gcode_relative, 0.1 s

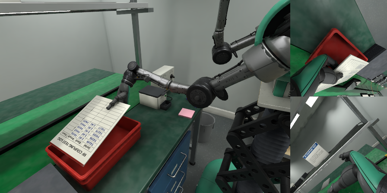R 457 57 1401, 44 89 -6, 90 -44 7, 96, tips 15 -12 123, 21 106 124, 4 106 125, -13 107 122, -28 104 102. L 572 390 946, 13 99 -10, 3 9 100, 0, tips 16 -42 124, 22 -54 126, 4 -53 125, -13 -52 121, -27 -50 109. Camera 102 727 1300, 54 -68 -48, -80 -59 -7

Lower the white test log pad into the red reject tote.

T2 G91 G1 X0.1 Y0.8 Z-2.8 A-0.7 B-0.1 C-0.4 S0.0
